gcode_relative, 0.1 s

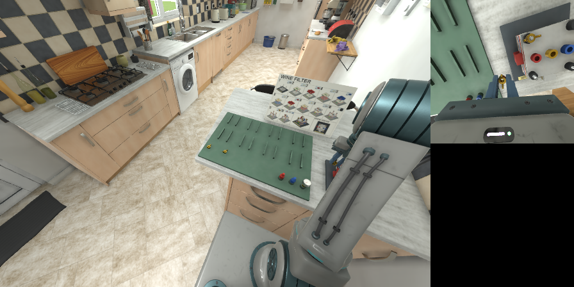R 535 -155 132, 0 0 -100, -21 -98 0, 16. Base. Camera -6 182 669, 59 27 -76, 42 -91 0

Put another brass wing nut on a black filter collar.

G91 G1 X9.1 Y-21.0 Z2.7 A0.5 B-0.2 C2.8 S6.4
